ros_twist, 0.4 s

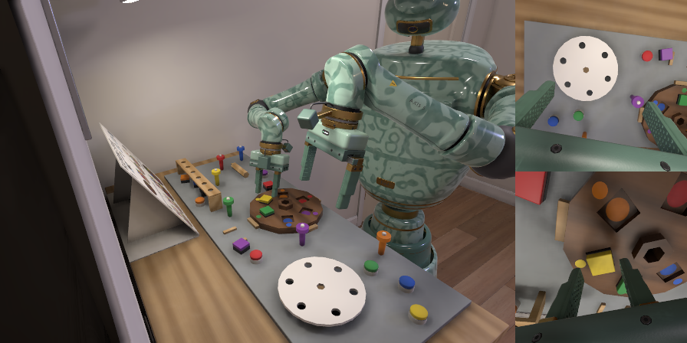R 454 -233 66, 26 8 -96, -31 95 -1, 46. L 592 72 255, 22 -7 -97, -31 -95 0, 110. Base. Camera 1019 376 550, -59 -67 -45, -73 68 -5

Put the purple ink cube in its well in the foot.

right_twist: {linear: {x: 0.162, y: 0.092, z: 0.025}, angular: {x: 0.01, y: 0.02, z: -0.30}}
right_gripper: {position: 0.046}
left_twist: {linear: {x: 0.000, y: 0.000, z: 0.000}, angular: {x: 0.00, y: 0.00, z: 0.00}}
left_gripper: {position: 0.110}
cmd_vel: {linear: {x: 0.000, y: 0.000}, angular: {z: 0.000}}
